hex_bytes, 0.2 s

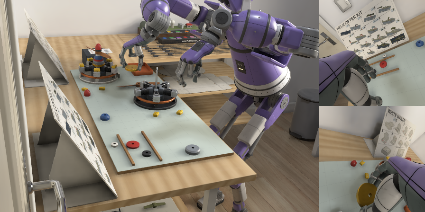R -84 518 1474, -1 100 -1, -90 0 44, 52, tips 15 11 125, 24 77 125, 6 79 126, -10 40 62. L 127 461 1195, 0 100 0, 79 0 61, 40, tips 15 -19 124, 24 -74 125, 6 -74 125, -10 -40 66. Base. Camera 675, 2 43 90, 100 -6 0

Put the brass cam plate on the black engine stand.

7685E76AD80F7F678D9BD8008008008008008008008008008008017F0800800800800800800946800800800800800800800800800800800800800800800
